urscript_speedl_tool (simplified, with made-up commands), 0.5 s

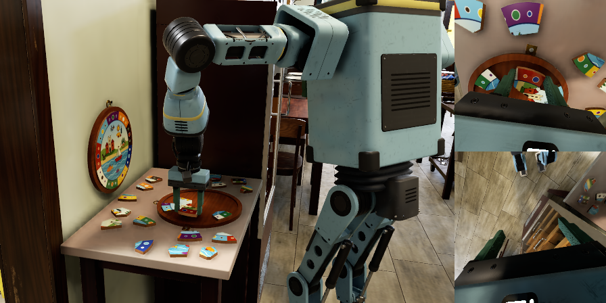R 344 239 1544, 0 100 0, -85 0 -53, 110. L -95 526 1112, -1 100 0, -98 -1 21, 58. Base. Camera 569, 1 30 95, 100 -4 0

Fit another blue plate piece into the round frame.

right: speedl(in_tool([0.000, 0.000, 0.000, 0.00, 0.00, 0.00]), a=5)
right: rq_move(0)
left: speedl(in_tool([0.016, -0.009, 0.006, 0.00, 0.00, -0.17]), a=5)
left: rq_move(125)
set_base([0.000, 0.000, 0.000])
